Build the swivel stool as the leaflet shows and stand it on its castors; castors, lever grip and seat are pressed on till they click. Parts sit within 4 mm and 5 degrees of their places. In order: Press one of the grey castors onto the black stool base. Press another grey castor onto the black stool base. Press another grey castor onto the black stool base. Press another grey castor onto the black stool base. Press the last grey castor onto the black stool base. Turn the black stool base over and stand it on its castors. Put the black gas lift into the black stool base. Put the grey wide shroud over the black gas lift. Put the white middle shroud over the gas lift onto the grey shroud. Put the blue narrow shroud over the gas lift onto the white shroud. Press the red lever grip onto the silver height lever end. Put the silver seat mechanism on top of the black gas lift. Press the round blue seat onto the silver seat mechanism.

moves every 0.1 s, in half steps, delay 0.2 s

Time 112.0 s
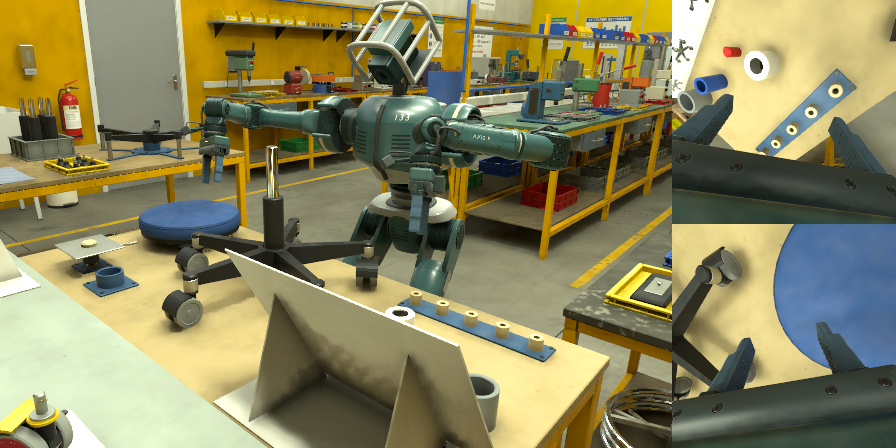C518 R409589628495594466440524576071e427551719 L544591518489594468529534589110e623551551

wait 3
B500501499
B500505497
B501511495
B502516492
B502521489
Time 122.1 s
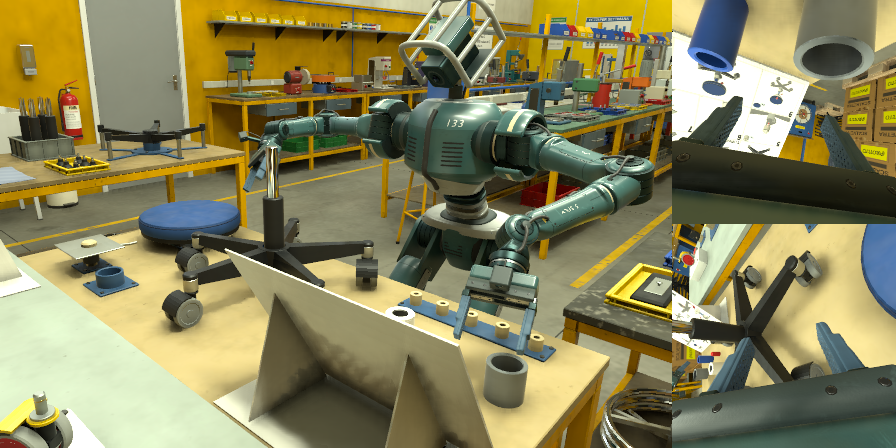C518 R440587616474557422445558561071e493558723 L562612439462562432588500452090e650559510

L565504564484500510500
L556504559486500507500
L543504544489500506500
L523502524
hold
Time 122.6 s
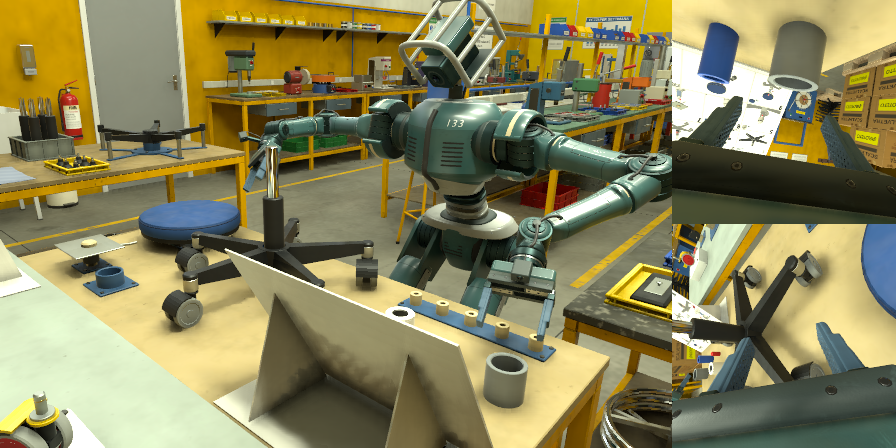C518 R440587616474557422445558561071e493558723 L577613455459551425588500452090e667558519

hold
hold
hold
L493520486
L486540471
L482548466
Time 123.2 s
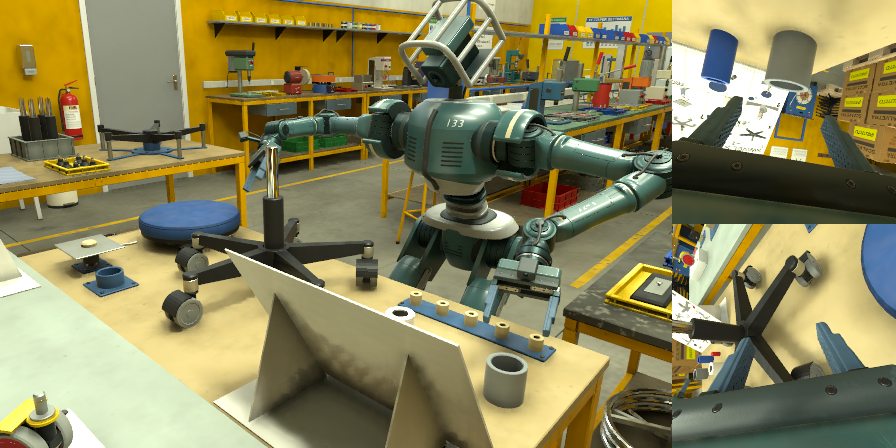C518 R440587616474557422445558561071e493558723 L579614456459550424588500452090e667559519

L482542466e465512478
L481538464
L480532462
L484530465
L486526471
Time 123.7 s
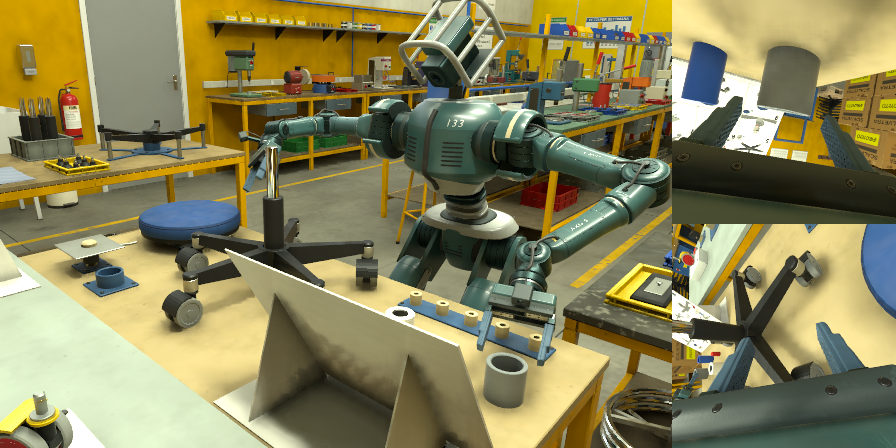C518 R440587616474557422445558561071e493558723 L574625447459550424588500452090e657563514

L490516484
L496506495
hold
L500500500500502500460
L500500500500502500460
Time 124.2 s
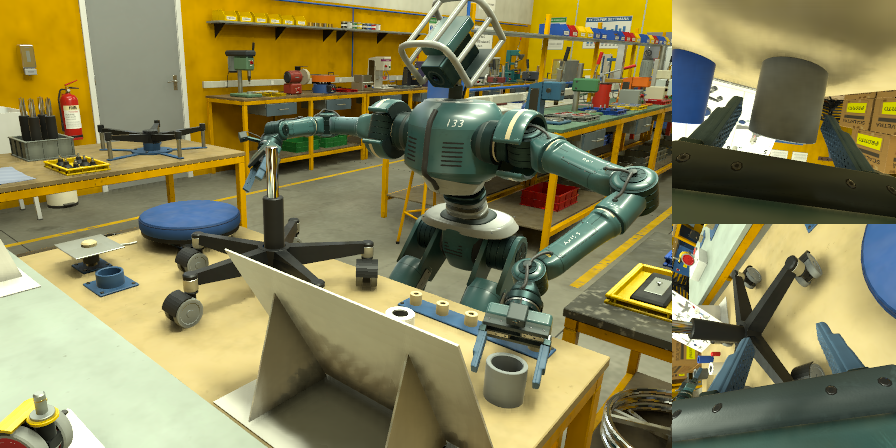C518 R440587616474557422445558561071e493558723 L571629442459550424588500452090e653565512

L500500500500500500460
L500500500500500500460
L500500500500500500460
L500500500500500500490
L500500500500500500490
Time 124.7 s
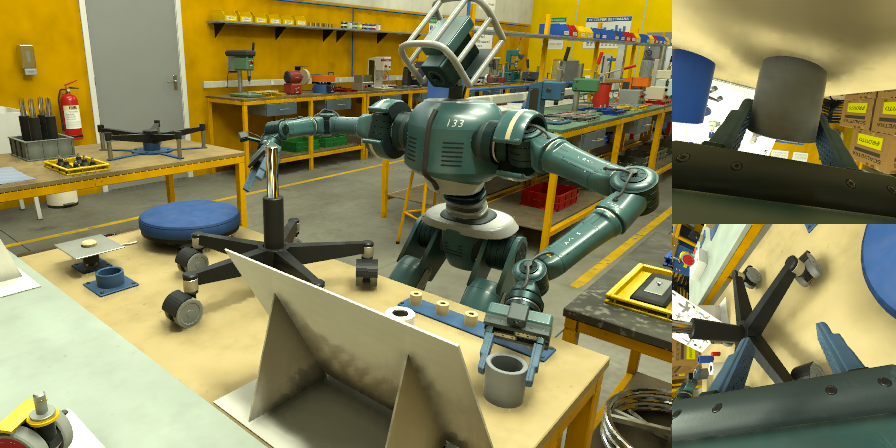C518 R440587616474557422445558561071e493558723 L571629442458550424588500452067e654565512

L500500500500500500490
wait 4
L499472503
L493444509
L475426526500504500500
L454428544500508500500
L443428554500508500500
L438428560500508500500
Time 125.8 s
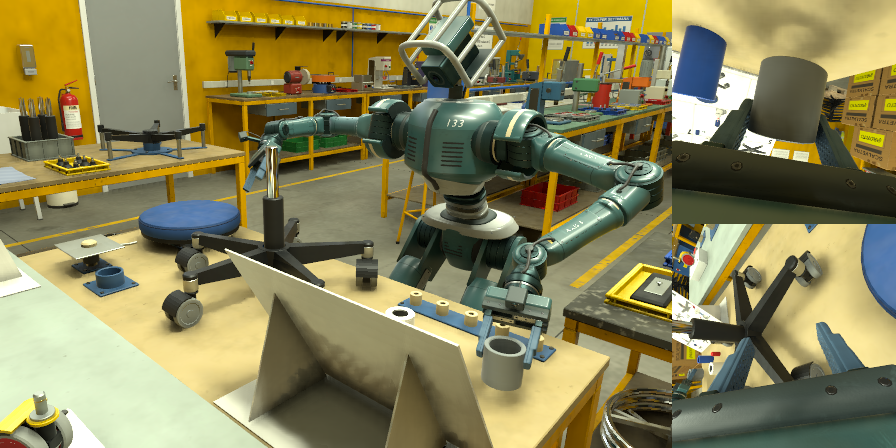C518 R440587616474557422445558561071e493558723 L568618446457550425587500450067e656561513

L439426562500510500500
L439426562502510499500
L438426560502510499500e474474486
L438428560500510500500
L438428560500510500500
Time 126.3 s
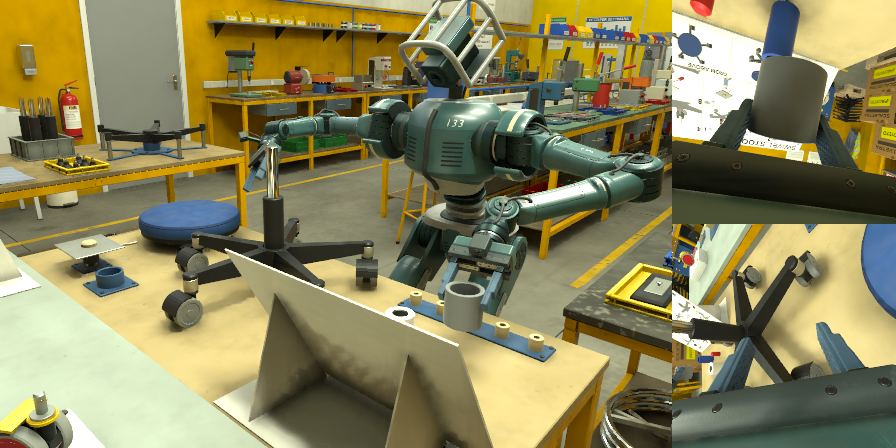C518 R440587616474557422445558561071e493558723 L552599462451551429582500443067e651556510

L439428562502510499500
L439426562500510500500
L439428562500510500500
L437428562501510502500
L437428562501510502500
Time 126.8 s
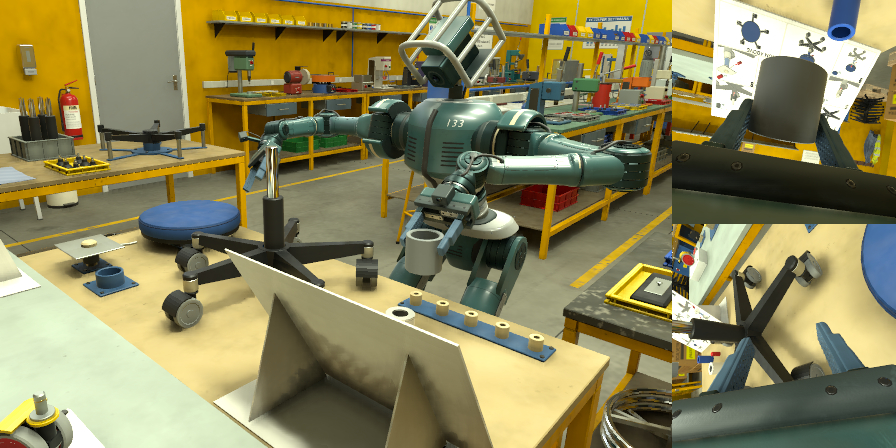C518 R440587616474557422445558561071e493558723 L536580478445551434577499436067e639550506

L437430562500510500500
L435432563500510500500e432458498
L434432565500510500500
L436436567500510500500
L435438567501510502500
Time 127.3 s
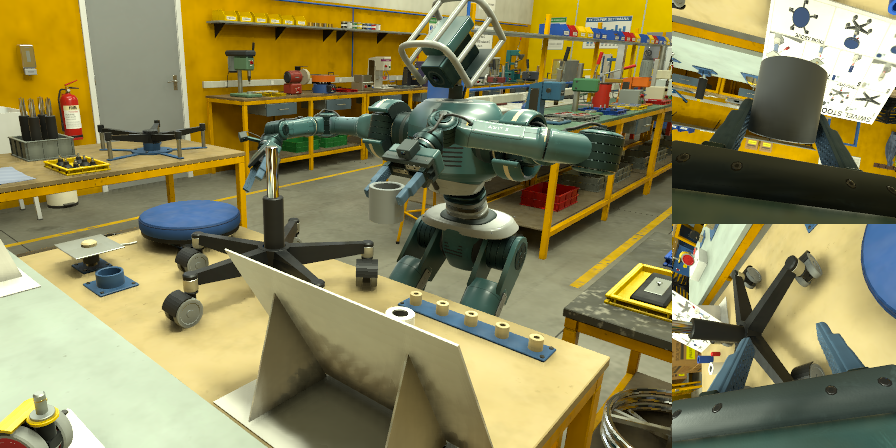C518 R440587616474557422445558561071e493558723 L519561494439552440570500429067e622540505

L433438568501510502500
L431442569500512500500
L431444571500512500500
L430450571499512503500
L428454574499512503500
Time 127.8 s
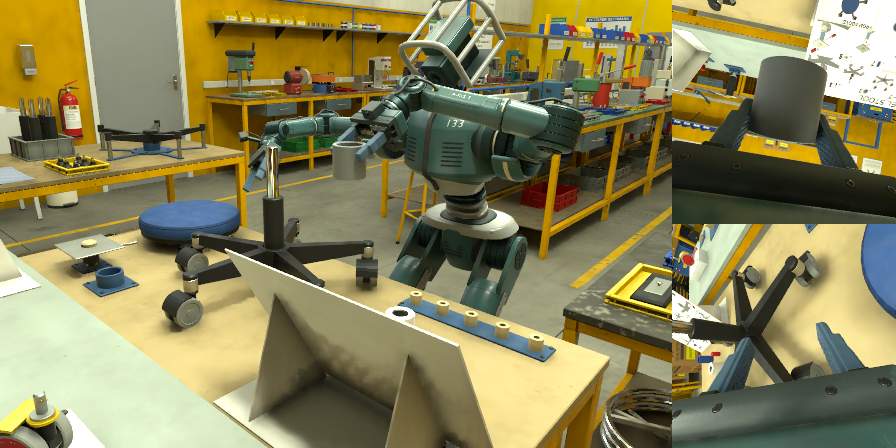C518 R440587616474557422445558561071e493558723 L501545512434552446563500423067e602531510

L425460577500512500500e427466545
L423466578500512500500
L423474578499512503500
L424482579499514503500
L422490580499514503500
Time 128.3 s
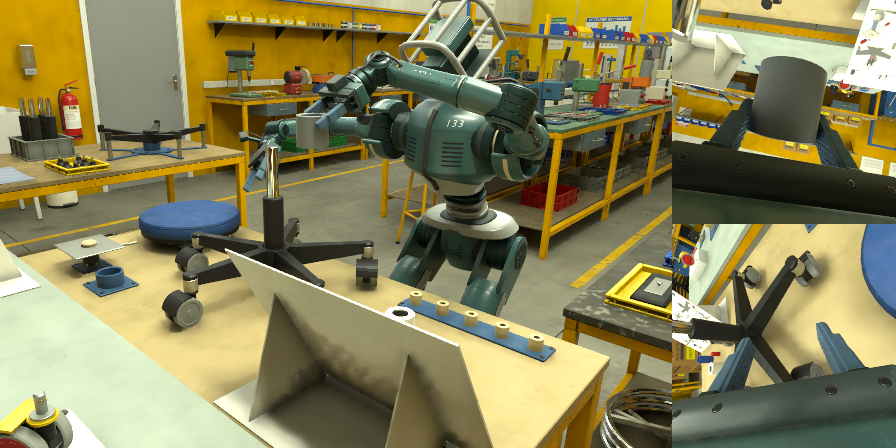C518 R440587616474557422445558561071e493558723 L481535532428552453555500416067e582523522

L424500579499512503500
L435508567499510503500
L451510549499508503500
L475506526
L493502509500502500500
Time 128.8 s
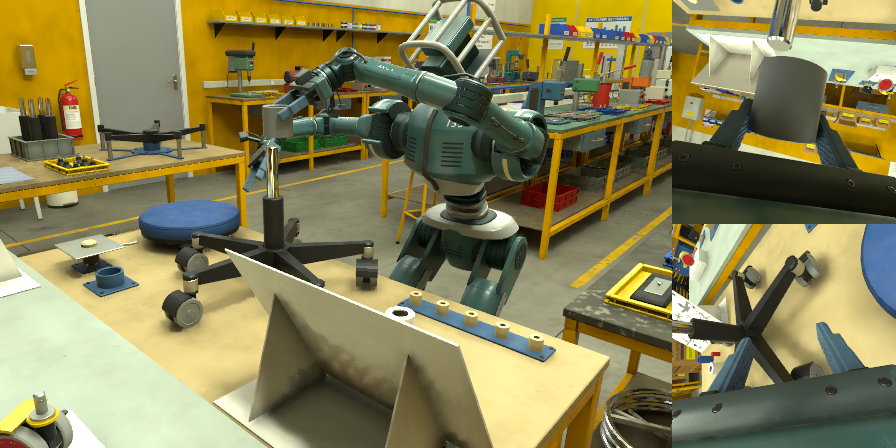C518 R440587616474557422445558561071e493558723 L462534552423550460546500411067e566524535

L500500500
hold
L499502498
L502516495
L503532490
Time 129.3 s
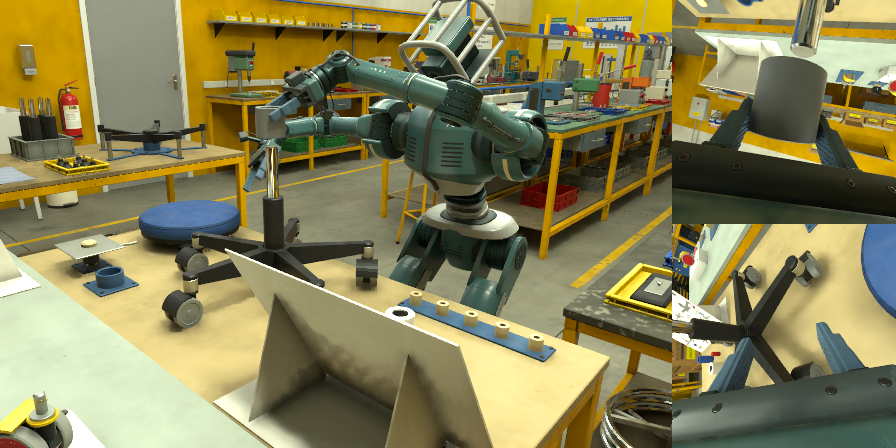C518 R440587616474557422445558561071e493558723 L460535554422550461544500410067e565524536

L502538493
L501538496
L502554499501500497500e500516489
L500572500
L500586500
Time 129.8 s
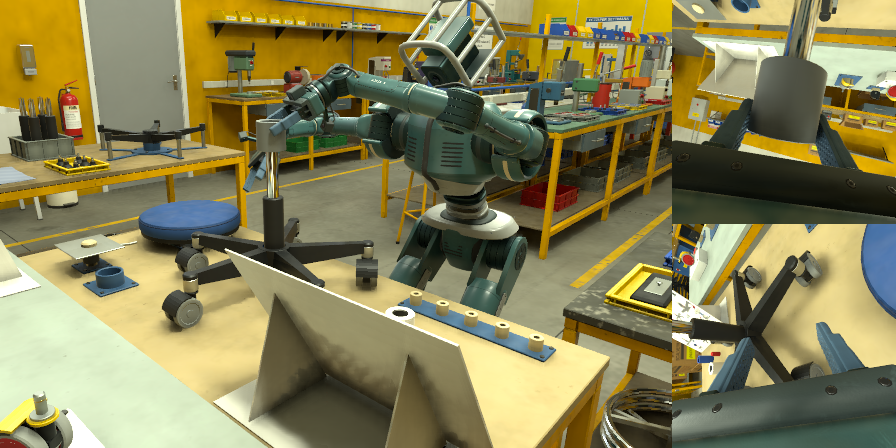C518 R440587616474557422445558561071e493558723 L460545552423550462544500410067e566528533

L500592500
L500588500
L500578500
L500558500
L500542500
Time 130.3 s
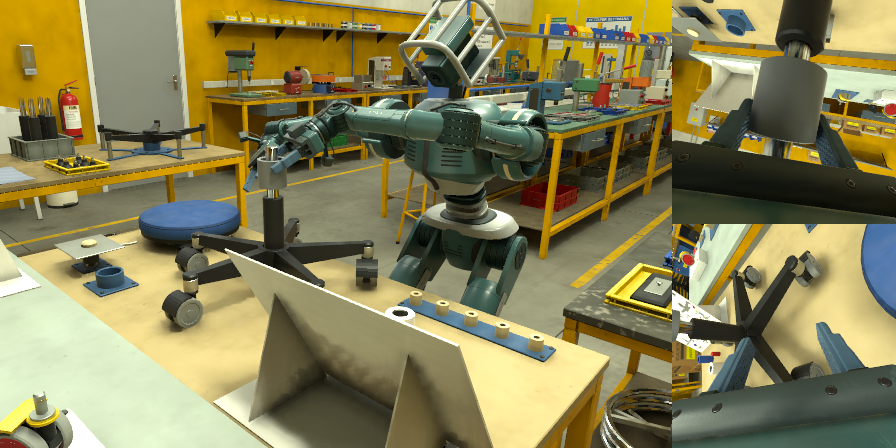C518 R440587616474557422445558561071e493558723 L460568552423551462544500410067e565539530

L500546500
L500562500
L500574500
L500578500
L500580500
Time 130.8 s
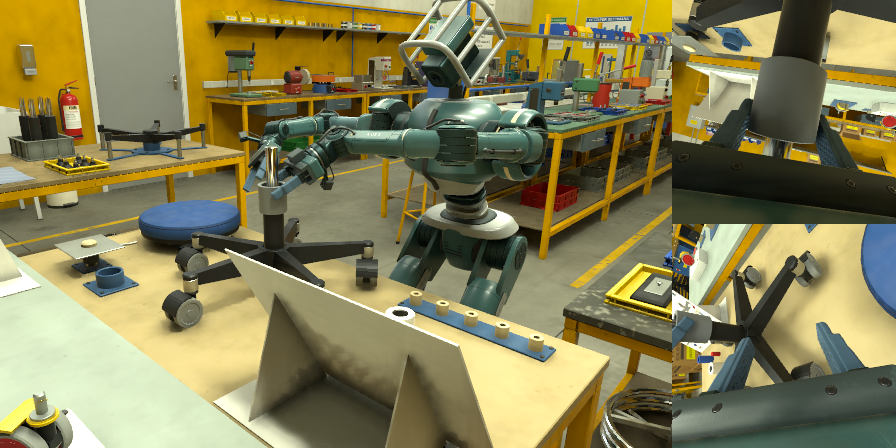C518 R440587616474557422445558561071e493558723 L460583552423551462544500410067e564547529

L499576498
L499562498
L502546499
L502526499
hold
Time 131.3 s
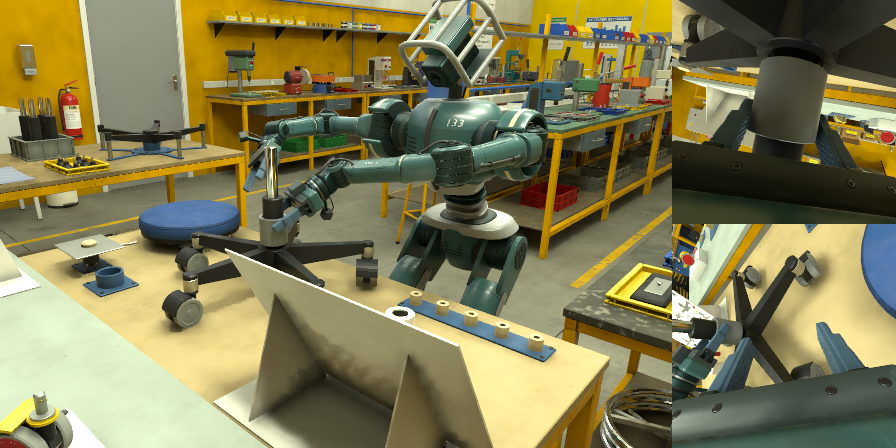C518 R440587616474557422445558561071e493558723 L461600552423551462544500410067e563557530

hold
hold
L499506498499500498516
hold
L499506498502500499500
hold
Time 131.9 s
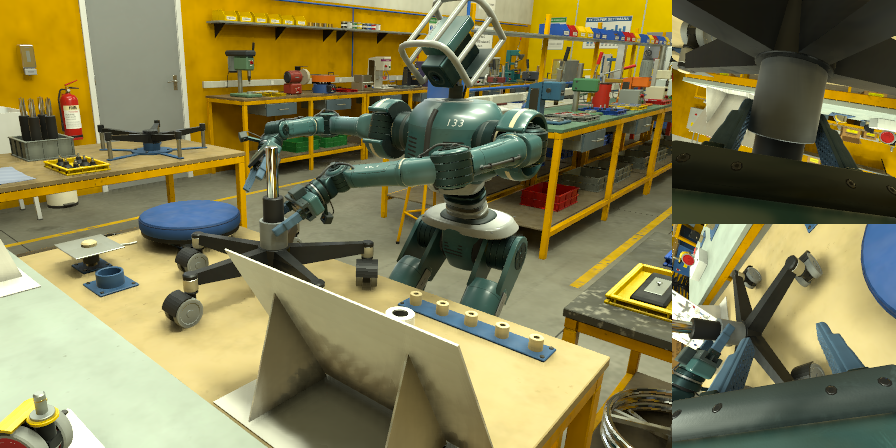C518 R440587616474557422445558561071e493558723 L461601552423550461544499410075e563558530

hold
hold
L515490507500500500507
L539474520
L565464522500498500493e521468474
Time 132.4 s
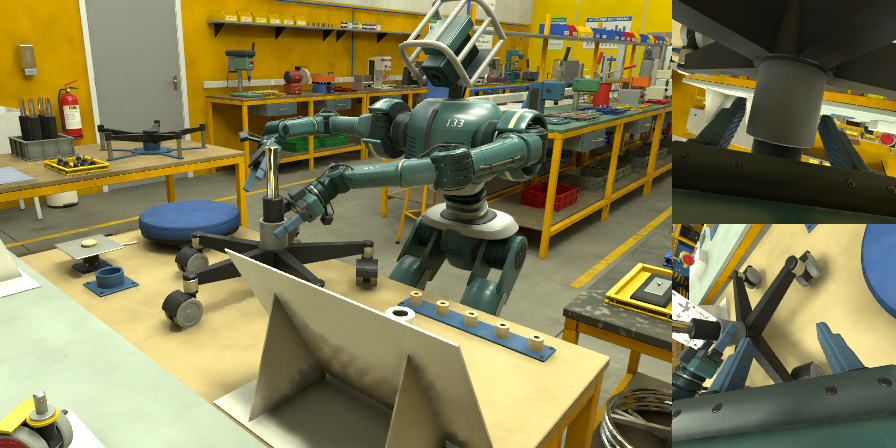C518 R440587616474557422445558561071e493558723 L462601553423550462544500410090e563557530

L584466511499494498500
L594484484499488498500
L594508453501480497500
L589528429501476497500
L587534421501476497500
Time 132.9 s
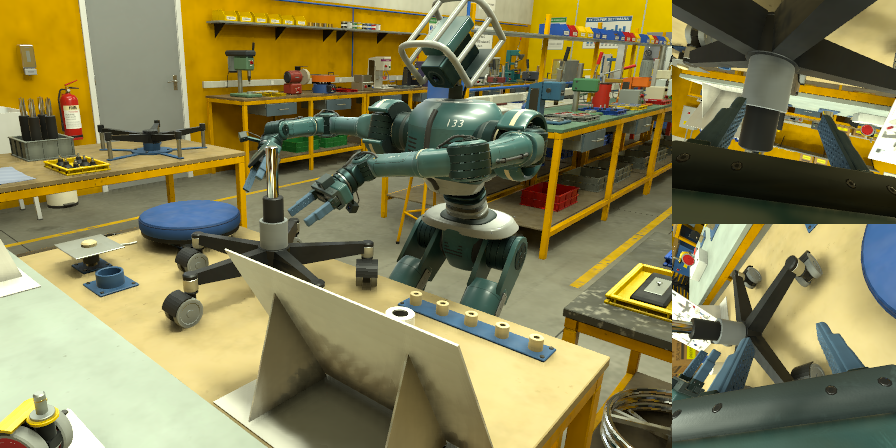C518 R440587616474557422445558561071e493558723 L483595551426551456551500414083e573552521

L589532420502474499500
L589532420500474500500
L589532420499474498500
L589532420499476498500
L589532422500476500500
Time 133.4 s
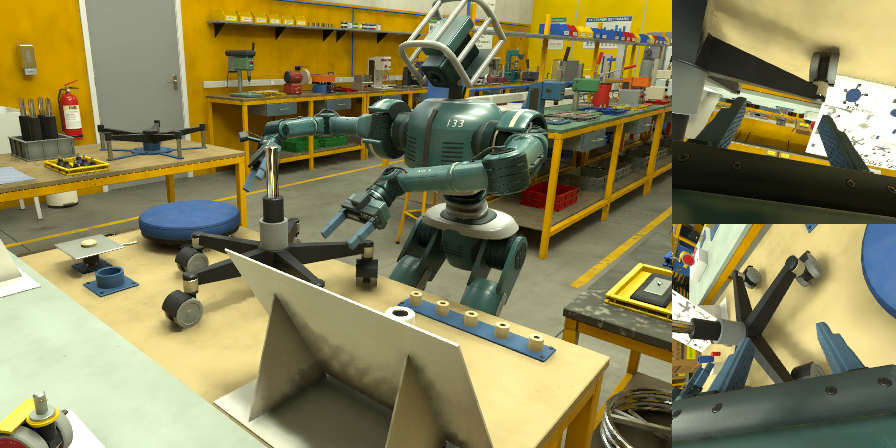C518 R440587616474557422445558561071e493558723 L506604531438552441569500427083e590556510

L588532425498474501500e574508476
L587530423498474501500e573506483
L587528423498476501500e576508488
L582526431498478501500e573510491
L567524443498482501500e559504494
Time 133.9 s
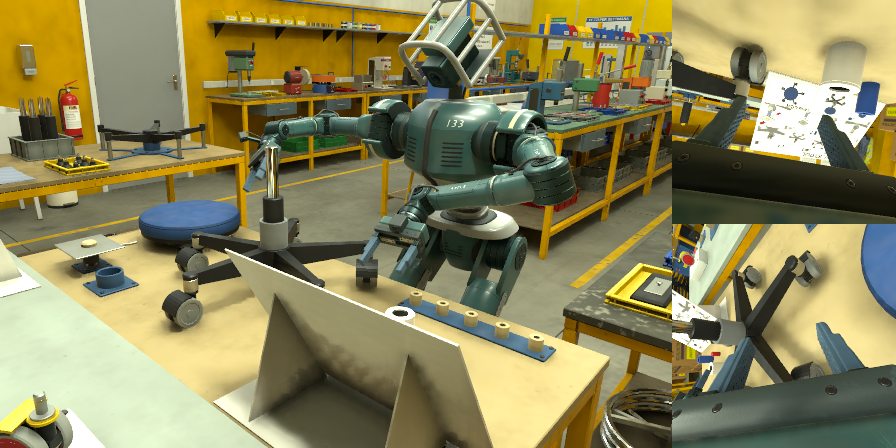C518 R440586616474557422445558561071e493558723 L529611511452551428583500444083e611559505

L544516461498488501500
L519506483
L504500499500498500500
L500500500
hold
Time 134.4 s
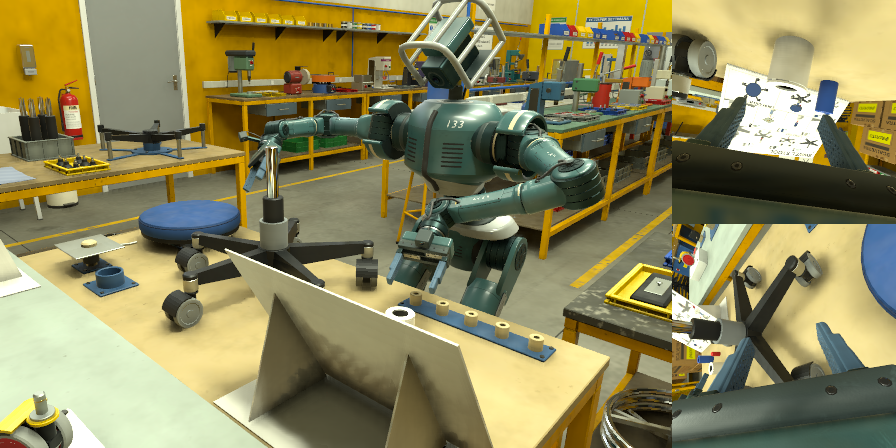C518 R440586616474557422445558561071e493559723 L539615502459550424588500452083e620560504

L497510492
L489528481
L486540471
L484540467
L482534466
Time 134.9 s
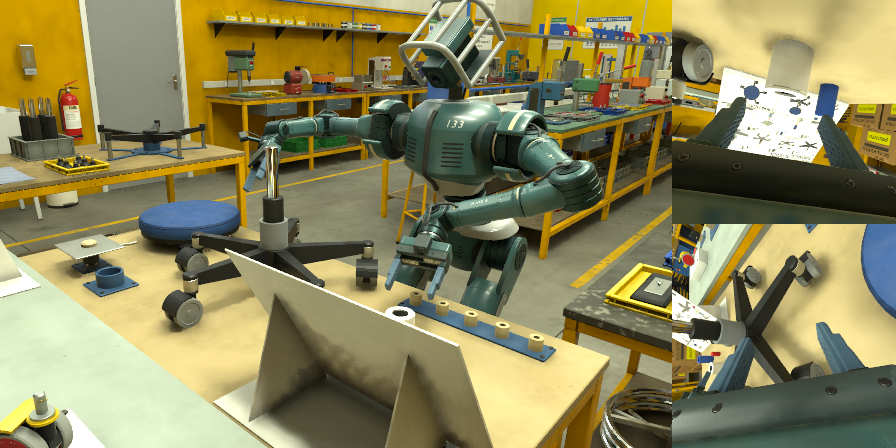C518 R440587616474557422445558561071e493559723 L538620498459550424588500453083e619562504

L481532464
L482530466
L483526470
L488520479
hold
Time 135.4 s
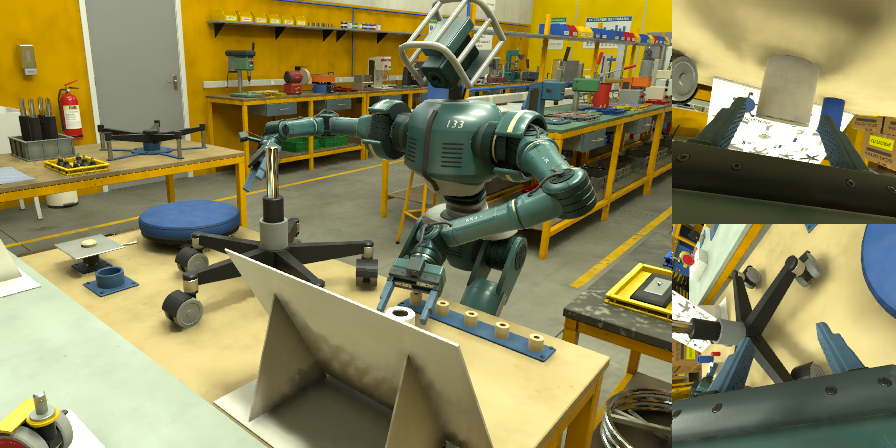C518 R440587616474557422445558561071e493559723 L533628490459550424588500453083e616565505

L499502498
hold
L500500500500500500460
L500500500500500500460
L500500500500500500460
L500500500500500500460
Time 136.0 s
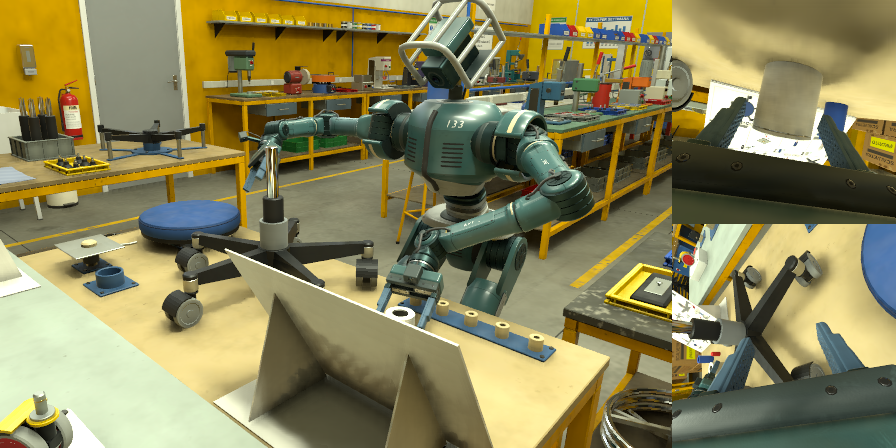C518 R440587616474557422445558561071e493559723 L532630488459550424588500453074e616566505

L500500500500500500460
L500500500500500500490
L500500500500500500490
L500500500500500500490
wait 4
L498472501
L494444506500502500500
L476426521500506500500e492458496
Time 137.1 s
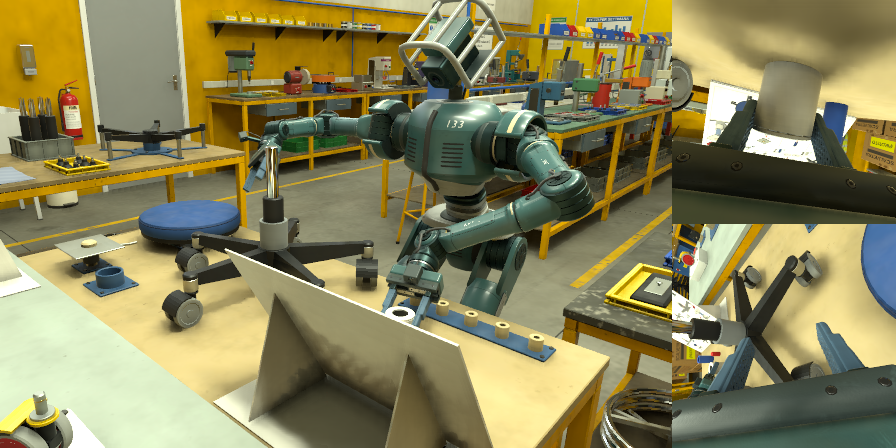C518 R440587616474557422445558561071e493559723 L532629488459550424588500452059e616565505

L457422536502510499500
L448418546501512497500
L447418548501512497500
L446416546500512500500
L446414546500512500500
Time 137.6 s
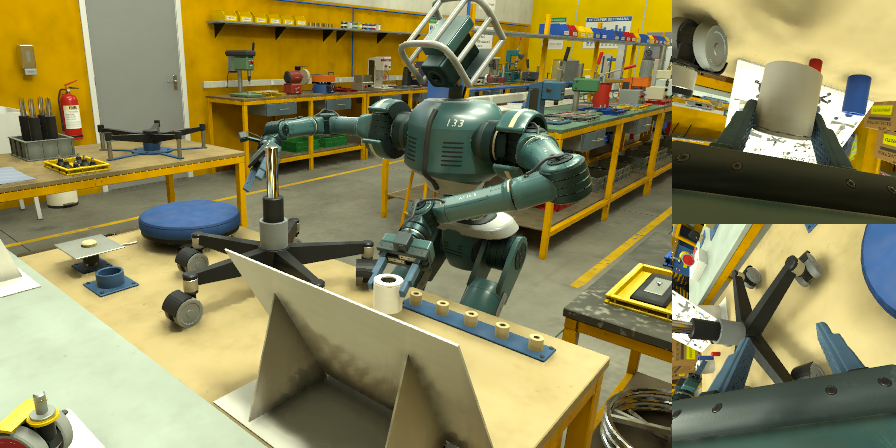C518 R440587616474557422445558561071e493558723 L523609496454551428584499446059e611554505

L448412546500514500500
L450412545500514500500
L450412545501512502500
L450412545503512501500e465452516
L450410545500512500500e463446521
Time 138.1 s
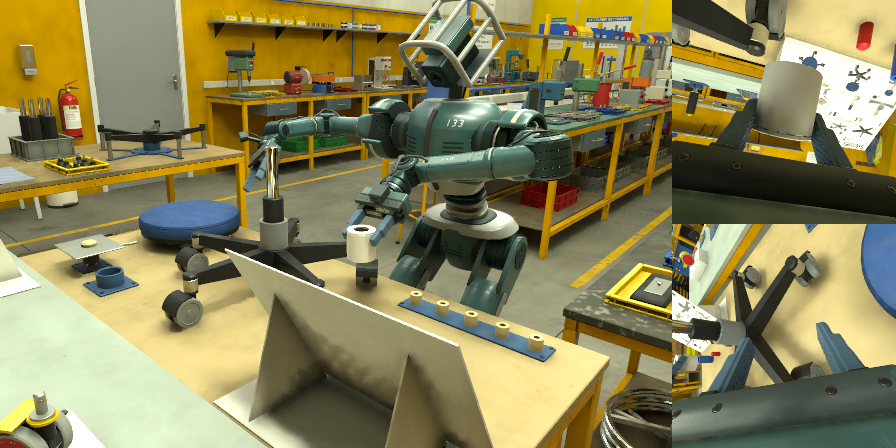C518 R440587616474557422445558561071e493558723 L510586508446551433577499437059e602543507

L450412545500512500500
L448414546500512500500
L448414546500514500500
L447414548501514502500
L446416551501514502500
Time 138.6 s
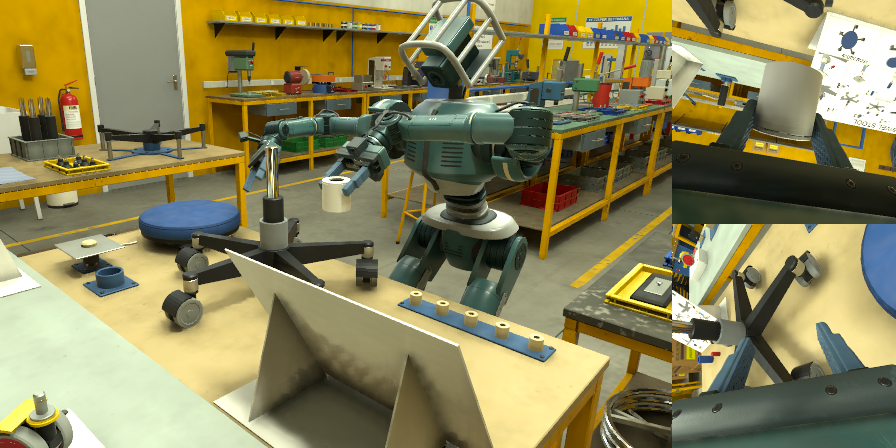C518 R440587616474557422445558561071e493558723 L496563520439552440570500429059e592531513

L442420552500514500500
L439424555498516501500
L436430558499516503500
L433440562499516503500
L426456568499518503500
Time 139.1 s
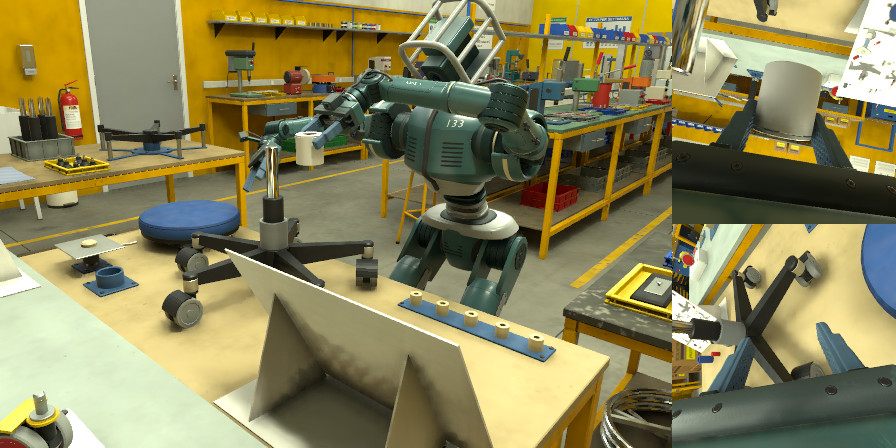C518 R440587616474557422445558561071e493558723 L481542534431552449560500420059e580522523

L423474571499520503500
L433492562499518503500
L450506545499512503500e466502535
L473508524499508503500
hold
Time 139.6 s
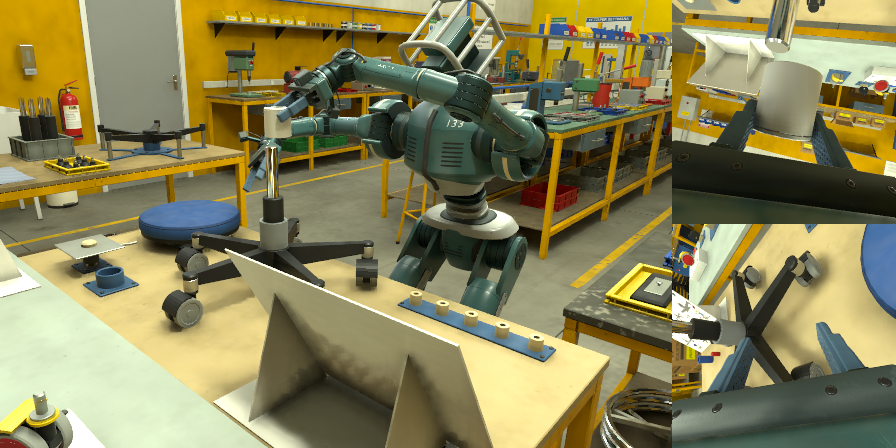C518 R440587616474557422445558561071e493558723 L462535551424551460547500412059e567521536

hold
hold
L503516497502498499500
L505532496
L505538496
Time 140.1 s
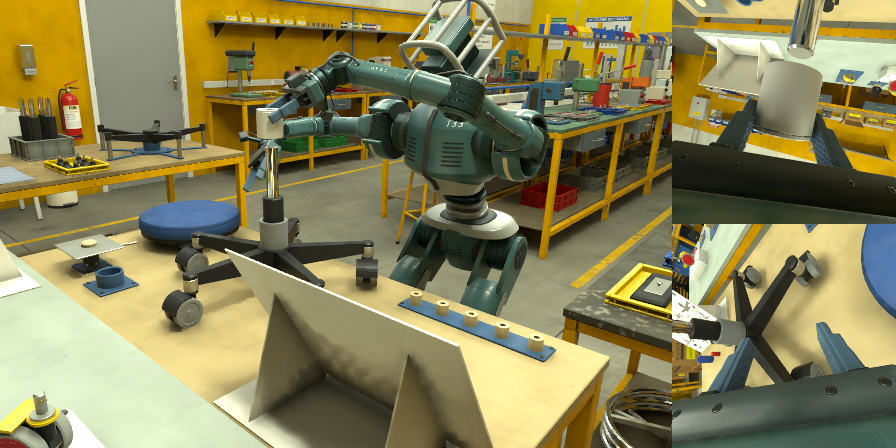C518 R440587616474557422445558561071e493558723 L460535553422550461545500410059e567522536

L502540499
L500554500
L500568500
L500558500
L500544500
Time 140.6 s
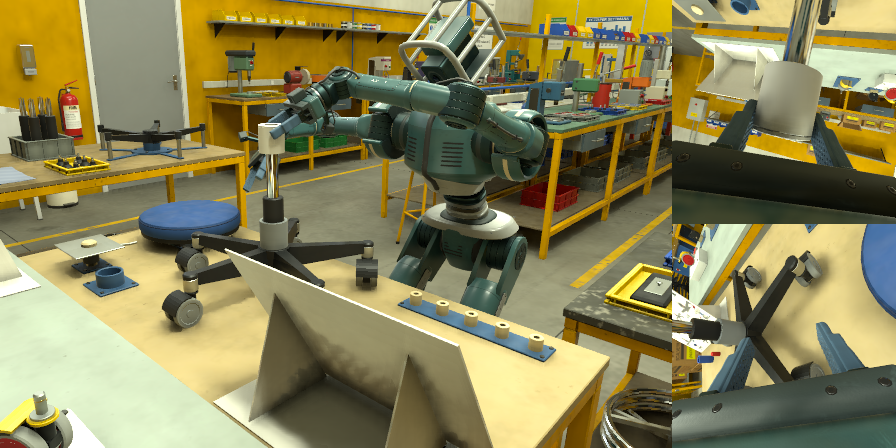C518 R440587616474557422445558561071e493558723 L461548552423550461545500411059e566528533

L500546500
L499560498
L499568498
L500570500
L501556502
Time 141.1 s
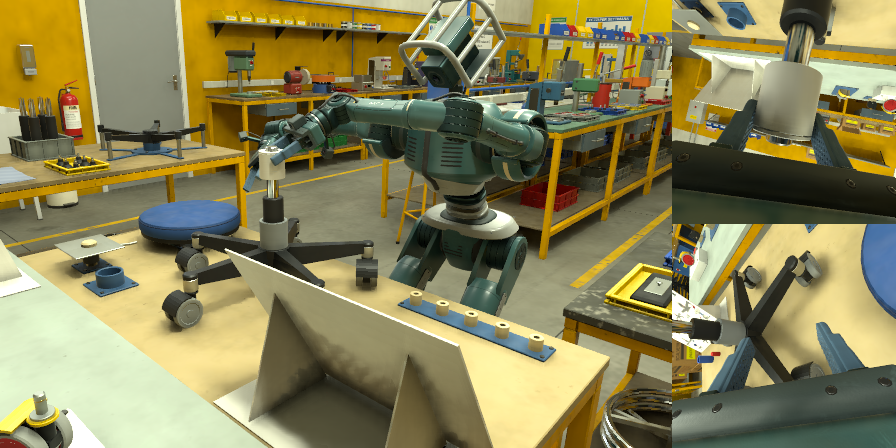C518 R440587616474557422445558561071e493558723 L461562552423550461545500411059e565535531

L501544502
L500548500
L500560500e496522499
L500558500e496524499
L500544500
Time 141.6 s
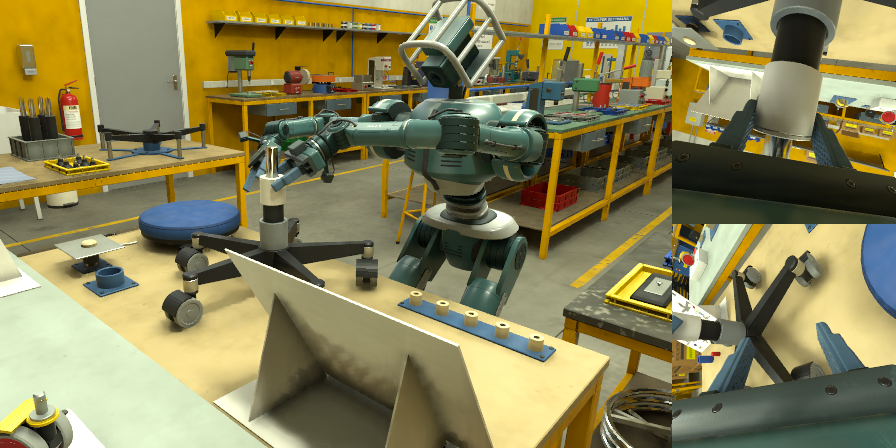C518 R440587616474557422445558561071e493558723 L461577552423550461545501411059e564542530

L499526498
hold
hold
hold
L500504500502500499515
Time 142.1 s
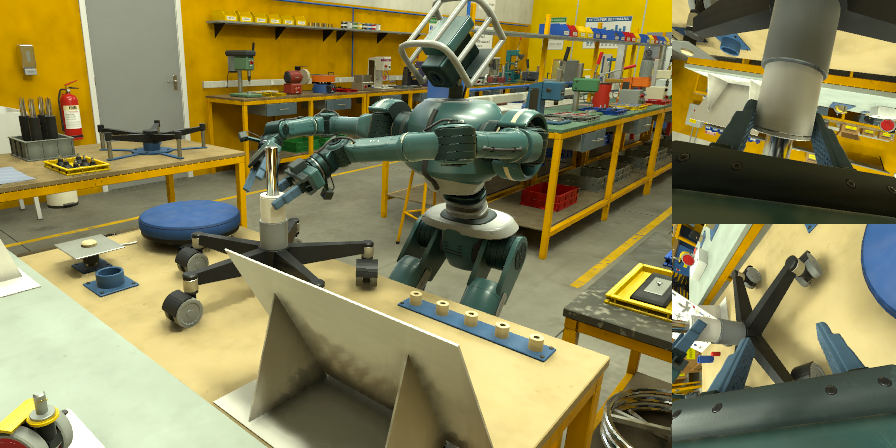C518 R440587616474557422445558561071e493558723 L461585552423550461545500411059e564545530

hold
hold
hold
L515490505500500500507
L538474518
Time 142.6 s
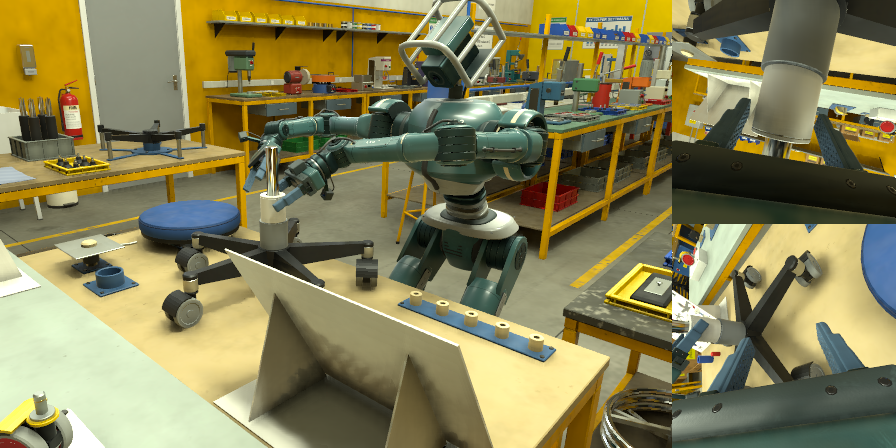C518 R440587616474557422445558561071e493558723 L461585552423550461545501411074e564545530

L566462526500498500485
L585464525500496500500
L597482506500492500500
L603508479501488497500
L601526456502486495500
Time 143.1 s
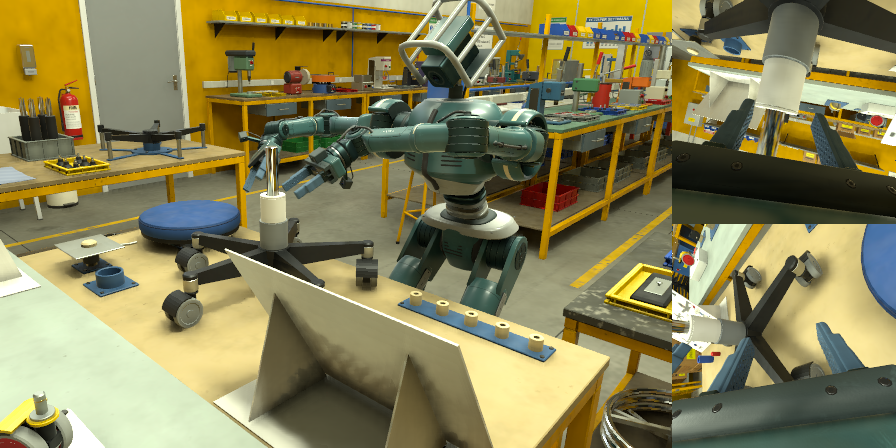C518 R440587616474557422445558561071e493558723 L479578557424550459547501412066e571539524

L600534446502484495500
L598534440501484497500
L594534435501484497500e573508460
L590534430501482497500e576510463
L586534425501482497500e582510467
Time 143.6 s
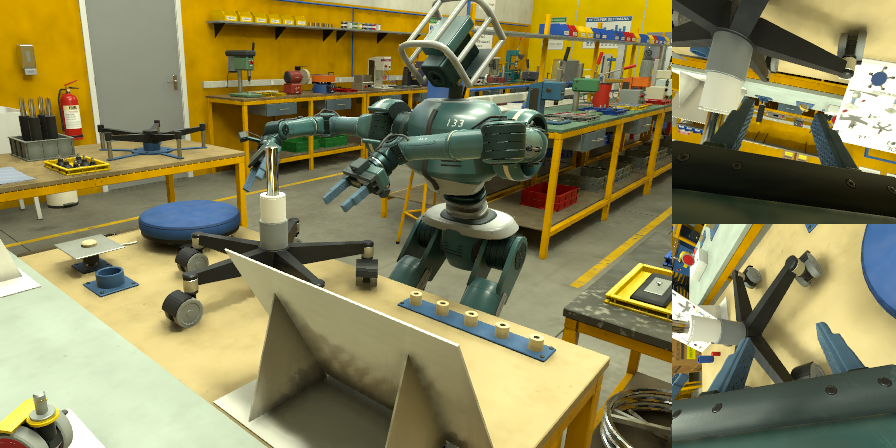C518 R440587616474557422445558561071e493558723 L505586543431553451559501419066e588541512

L582536420501484497500e589516471
L579534415501484497500
L572532414501482497500
L566532409501482497500
L562532404501484497500
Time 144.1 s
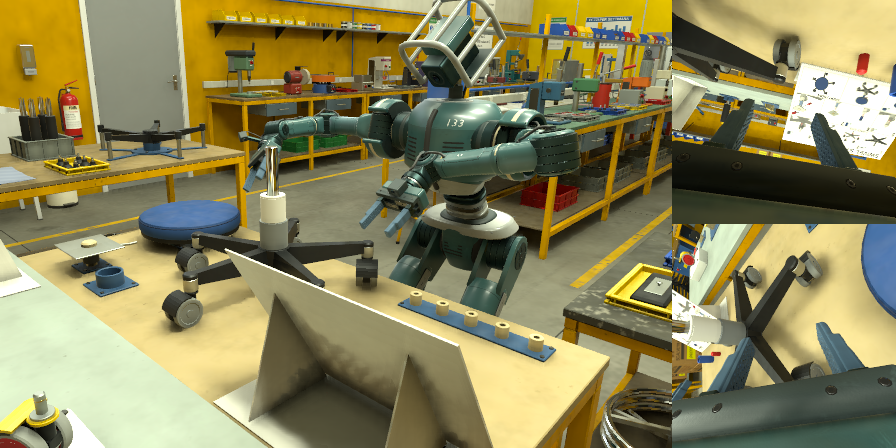C518 R440587616474557422445558561071e493558723 L526594522440555442570501429066e612545505

L559532401501484497500
L552530399499484498500
L547530397499486498500
L542528394500486500500
L539528393500484500500e543504508
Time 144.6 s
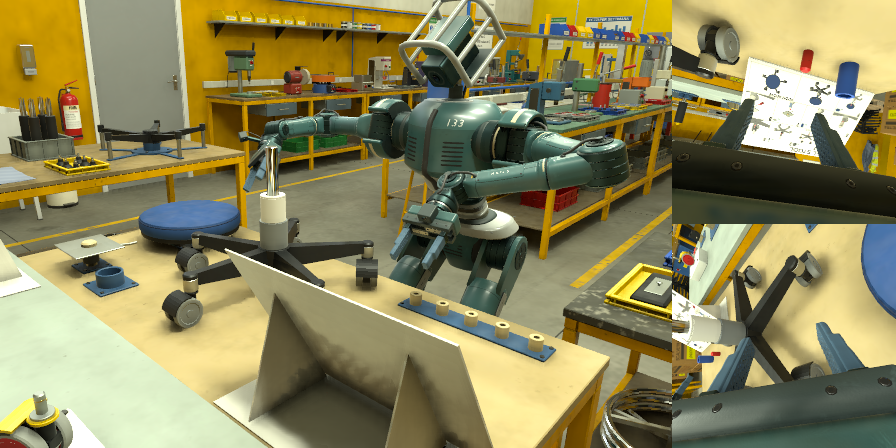C518 R440587616474557422445558561071e493558723 L540603496450556434580500439066e635550505

L535528395499486498500e523500507
L528524393499486498500
L523522401500488500500
L518518419500490500500
L513512447500492500500
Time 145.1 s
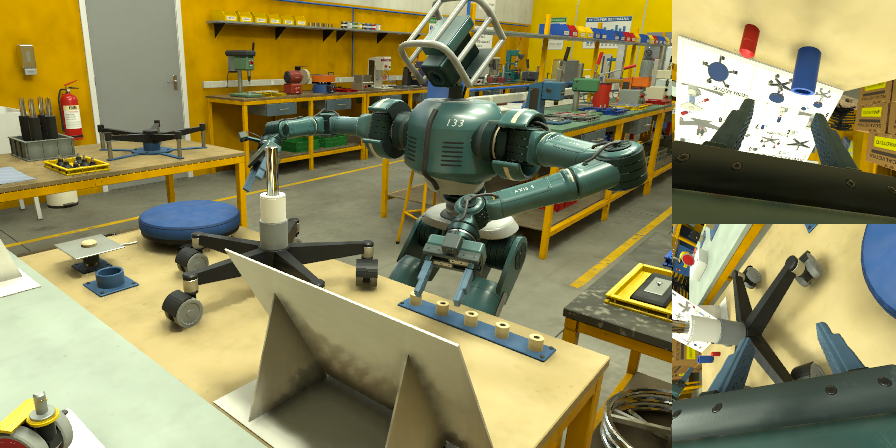C518 R440587616474557422445558561071e493558723 L548610468459556428587500450066e642551507

L505504477
hold
hold
L490518489
L483538476498502501500
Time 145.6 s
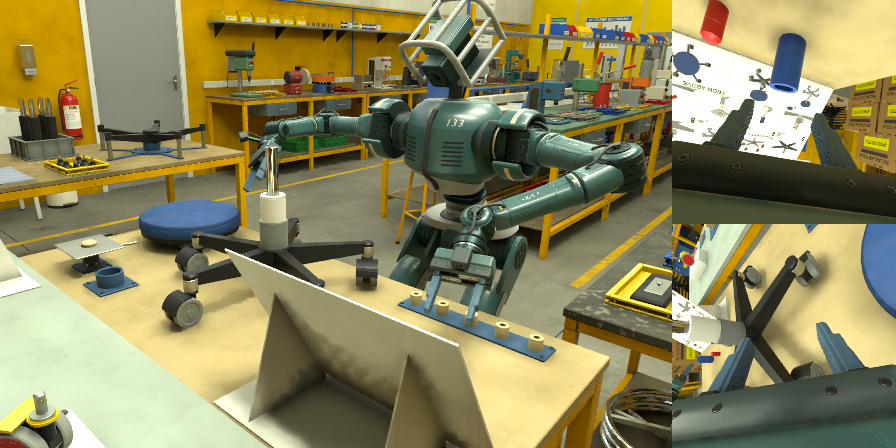C518 R440587616474557422445558561071e493558723 L550611461461556427588500453066e641552507

L479546469
L481540469
L481536469
L482536468
L482532468
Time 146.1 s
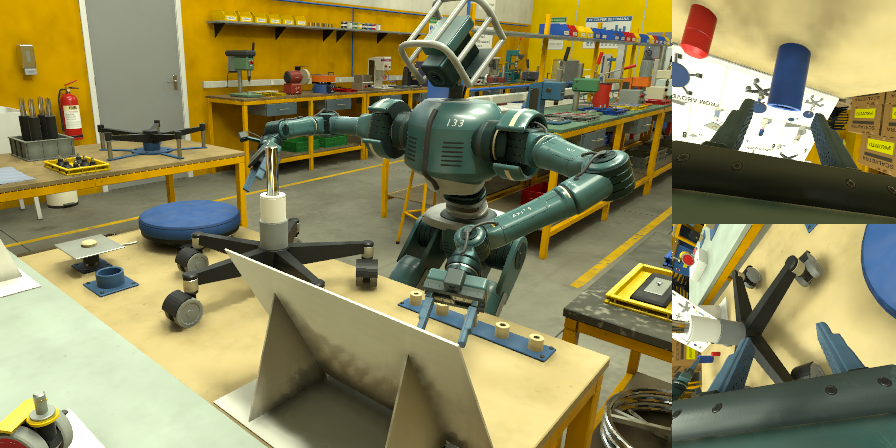C518 R440587616474557422445558561071e493558723 L545621454460555427588500452066e633556505

L486526473
L492516484
hold
hold
L501500502500500500460
